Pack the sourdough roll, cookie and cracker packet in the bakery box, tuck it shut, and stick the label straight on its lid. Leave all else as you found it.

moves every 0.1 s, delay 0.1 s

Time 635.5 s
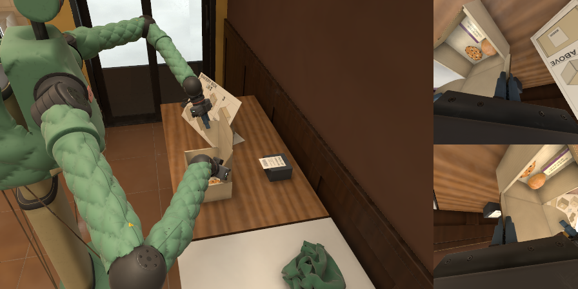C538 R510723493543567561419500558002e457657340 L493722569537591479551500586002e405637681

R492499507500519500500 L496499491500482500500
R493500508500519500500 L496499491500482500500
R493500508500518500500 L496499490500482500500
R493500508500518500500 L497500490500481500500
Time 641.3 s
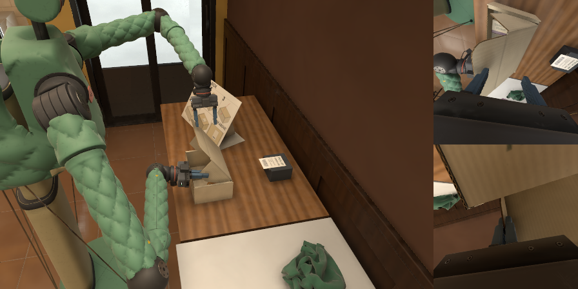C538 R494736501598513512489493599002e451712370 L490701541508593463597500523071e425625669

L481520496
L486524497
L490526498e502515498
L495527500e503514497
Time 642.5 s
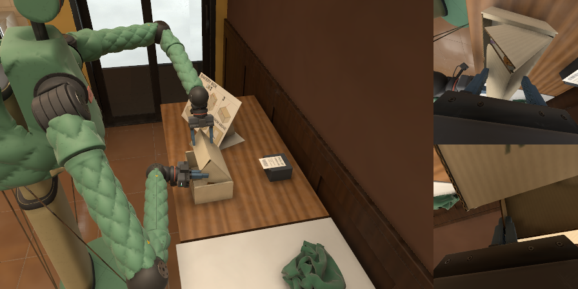C538 R494736501598513512489493599002e451713370 L487725540508593463597501522071e425639667

hold
R498498501500501499528
hold
hold
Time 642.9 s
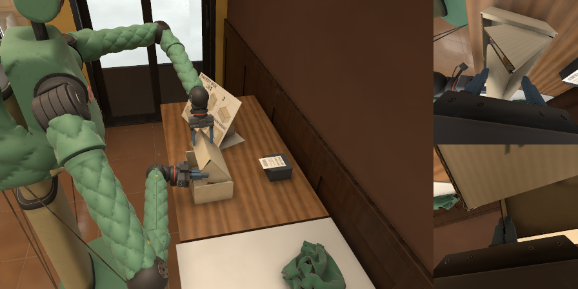C538 R493736501598513512489492599003e451713370 L487725540508593463597500522071e425639667

hold
hold
hold
R494498500
R486497499e500500500
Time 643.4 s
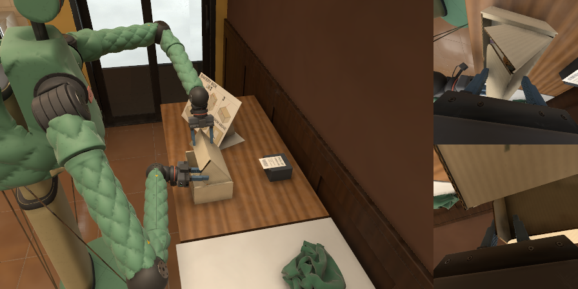C538 R493736501599512511490493599030e451713370 L487725540508593463597500522071e425639667

R476496497e496502499
R467495495e491505498
R466494490e490502493 L498502500501500498500
R474493482 L496504500501500494500
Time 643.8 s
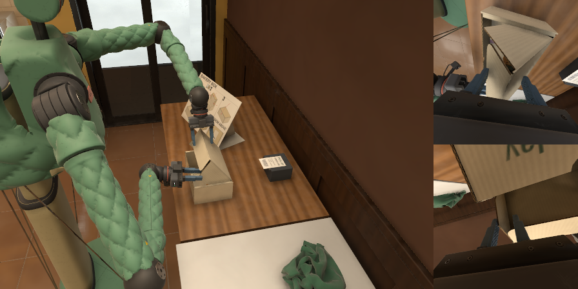C538 R482734499599513512489493599030e446714369 L487725540508593463597500522071e426639667

R486494472 L493508499502500491500
R497495463 L491512499503500487500
R504495458e500459464 L490515498504500485500e496514501
R506495456e502454464 L490516498504500485500
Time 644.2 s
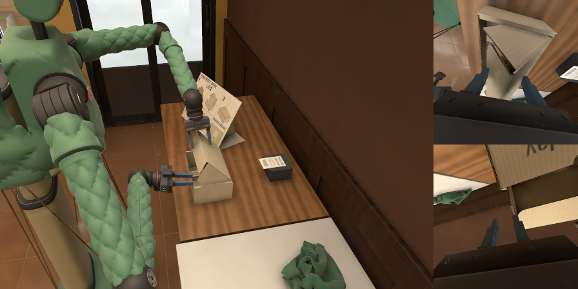C538 R478732488599513511489493599030e443707359 L484729540520592466597487522072e424642668

R506495461 L491517499504500485500
R504496470499500500500 L492517499504500484500
R502496482 L493517500503500485500
R500497493500500500500 L494517500503499486500
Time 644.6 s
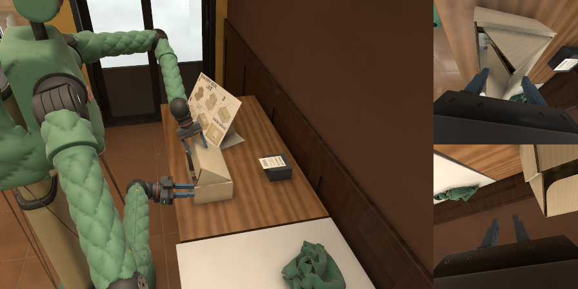C538 R480731471599513512489493599030e443689346 L481735539541587471591464520072e420652669

L494514500502499491500
L493509499500500499500
L492504499498500507500
L492501499497500513500e511482498
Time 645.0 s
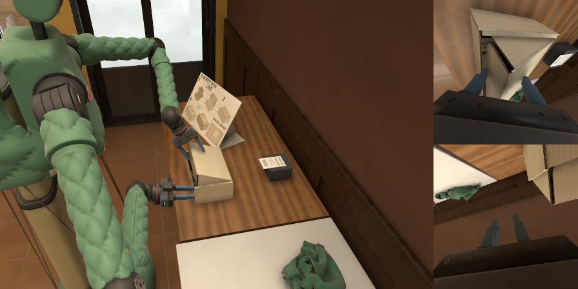C538 R480731469598513512489493599030e442687344 L479741538551581473586452519073e416662669

L492500499497500516500e514477497
L493500499496500516500e513479496
L493502499496500516500
L493503500496500516500
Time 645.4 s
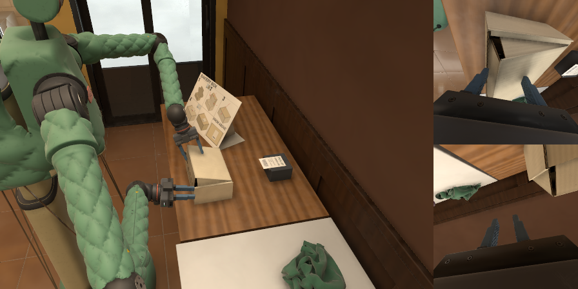C538 R480731469598513512489493599030e442687344 L476742538534589469594472521071e420654669

L494504500496500516500
L495506500496500515500
L496507500497500513500
L497508499498500510500
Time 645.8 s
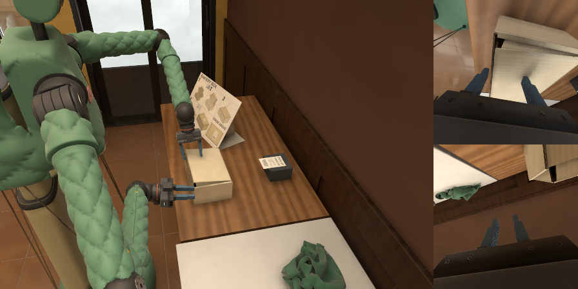C538 R480731469599513512489493599030e442687344 L474744537513592464597495522071e424649667

L498507499499499506500
L498504500
L498492501
L498477501e502484502
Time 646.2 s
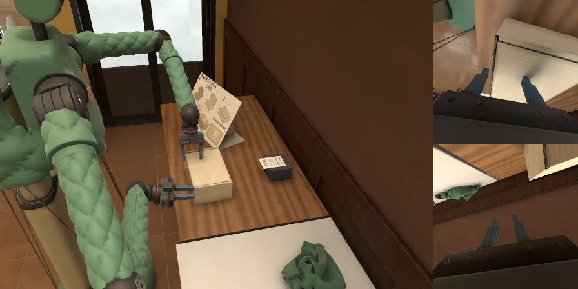C538 R480731469598513512489493599030e442687344 L474747537504592462597505523071e425650666

L497465503
L494462507498501499500
L489462514497501498500
L484461521496500497500
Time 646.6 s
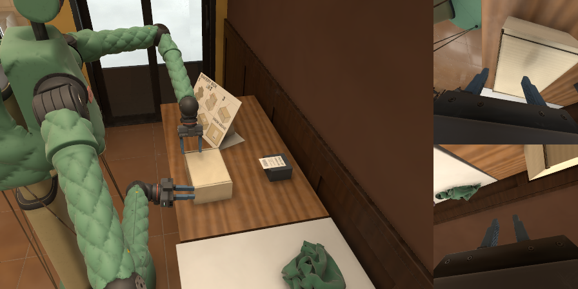C538 R480731469598513512489493599030e442687344 L473735539505592461597505522071e423642669

L482460524494500496500e461481527
L482461524494500496500
L484464522495500497500
L487474516496500498500
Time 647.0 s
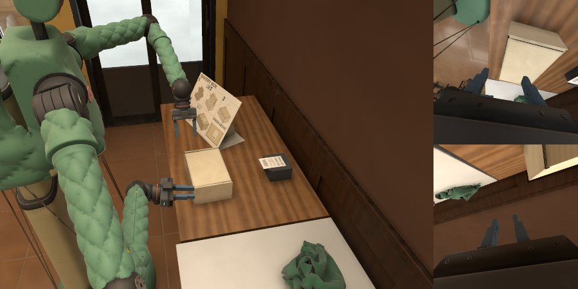C538 R480731469598513512489493599030e442687344 L466718548510589454598501522071e406634681

L492482510
L496492504
hold
hold
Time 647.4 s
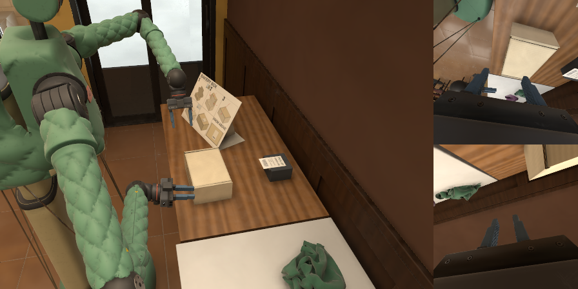C538 R480731469599513512489493599030e442686344 L463710553511587451598500522071e397631686

hold
hold
R509498505495498496500 L498499501499500500460
R522499509489496492500 L498499501499500500460
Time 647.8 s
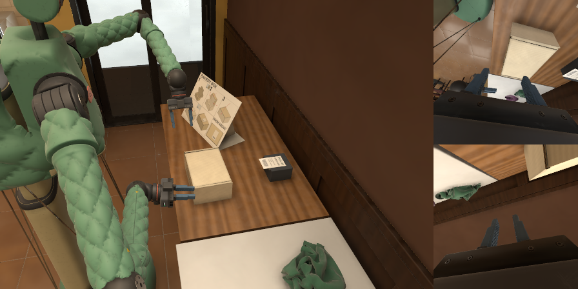C538 R480731469598513512489493599030e442686344 L463710553511587451598500522071e397631686

R536500513482495487500e516501510 L499499501500500499460
R545501517477493484500e520500512 L499499500500500499460
R550501519475492483500e521498512 L499499500500500500463
R549502518475491484500
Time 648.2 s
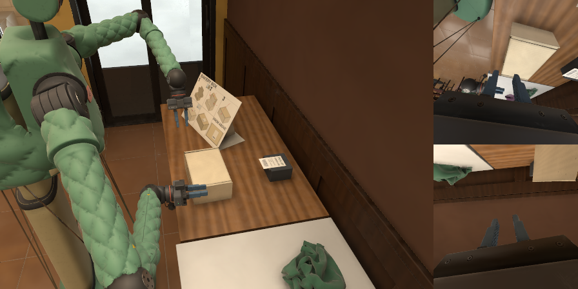C538 R495731474598499518483520596030e448687347 L463710553512586451598500522030e396631686

R548503517475490484500
R548506518474489484500
R548508520474488485500e520493510
R546510521475487485500e522493512
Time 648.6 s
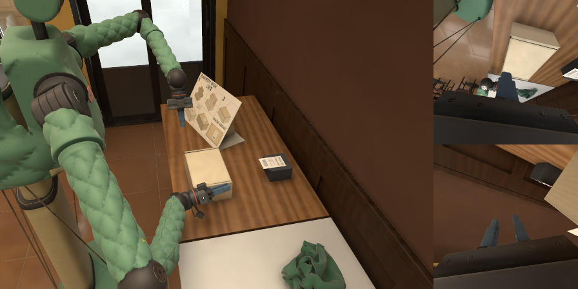C538 R517733482593486534480559578030e455685351 L463710553511586451598500522000e397631686

R544512524476486485500e521497515
R540515528476484486500e521499518
R536517533476483487500e523500521
R532518537476482487500e527501525
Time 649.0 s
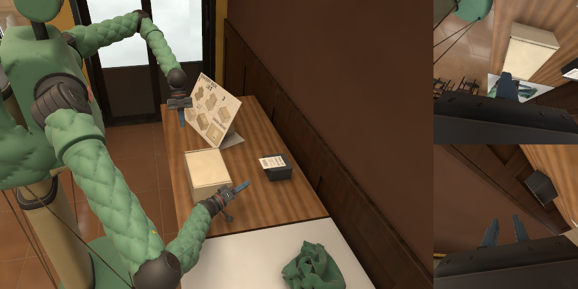C538 R537739492580483558483586548030e464682356 L463710553511586451598500522000e397631686

R526518543478480489500e529501529
R521518547478478491500e533498534
R516517551480477493500e538494540
R511516549483478495500e538492542
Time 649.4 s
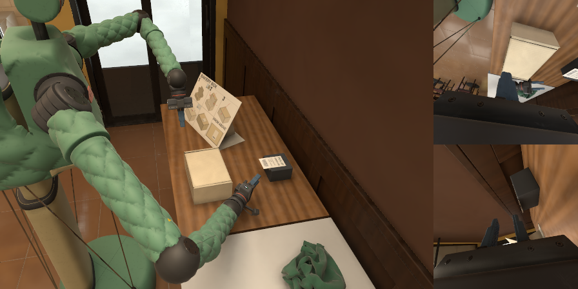C538 R550747510557495582491599513030e476682367 L463710553511586451598500522000e396631686

R507511541487481496500e535489540
R504507529491486498500
R501503515495493499500
hold
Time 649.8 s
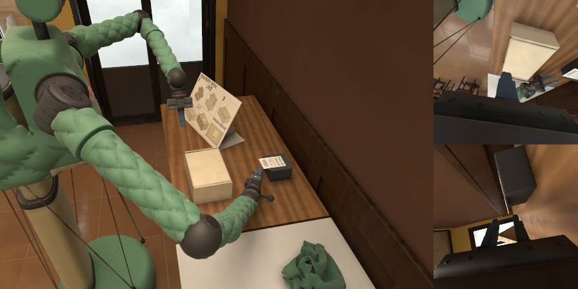C538 R555753526533509594497600492030e489677381 L463710553511586451598500522000e397631686

hold
R498498500
R499499503
R502500513
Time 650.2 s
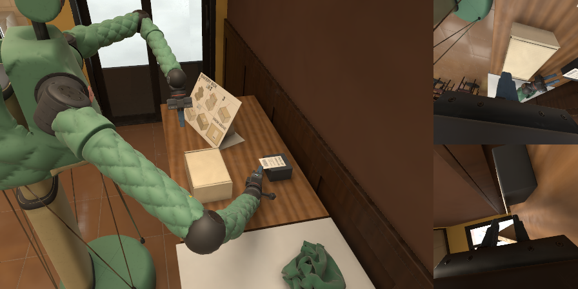C538 R555754528531510594497599490030e490676382 L463710553511586451598500522000e396631686

R506501522
R506500525
R505500522
R504500519
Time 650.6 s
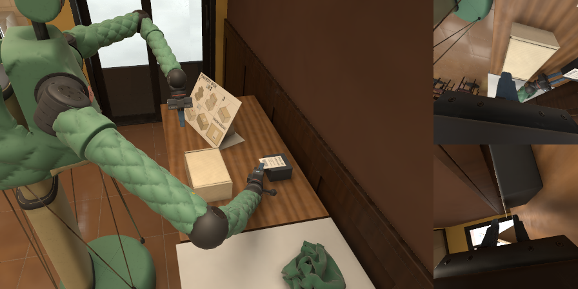C538 R557755535531510594497599490030e493679388 L463710553511586451598500522000e396631686

R503499516
R501499510
hold
R499499500
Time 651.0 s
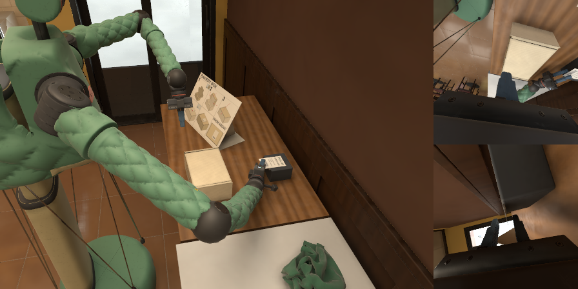C538 R559755542531510594497599490030e495681394 L463710553511586451598500522000e397631686

hold
R499498500500499500493
hold
hold
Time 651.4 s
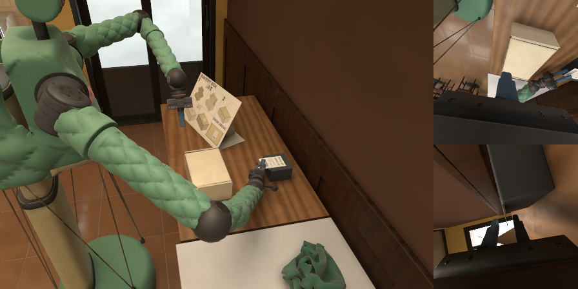C538 R559755542530510595497599490030e495680394 L463710553511586451598500522000e396631686

R498499501500501500493
hold
R498498500500500500493
hold
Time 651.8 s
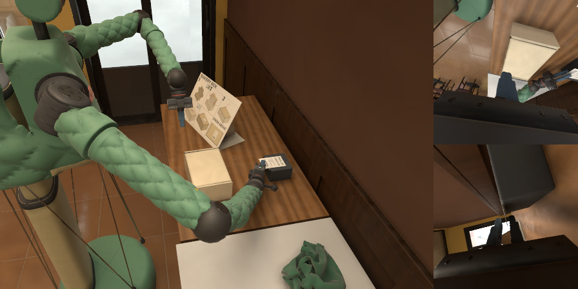C538 R559755542531510594497599490009e495681394 L463710553511586451598500522000e396631686

R499498500500500500497
hold
R499498500500500500497
hold
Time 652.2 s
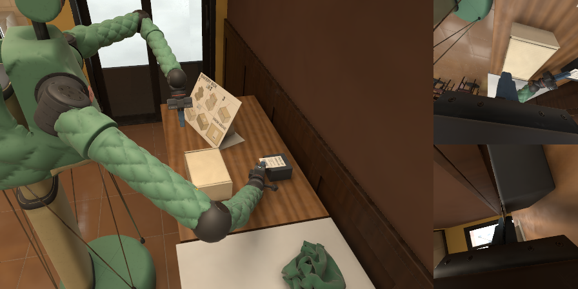C538 R559755542531510595497599490001e495681394 L463710553511586451598500522000e396631686

R498492500
R498485500
R498477500
R499471500 L498499500
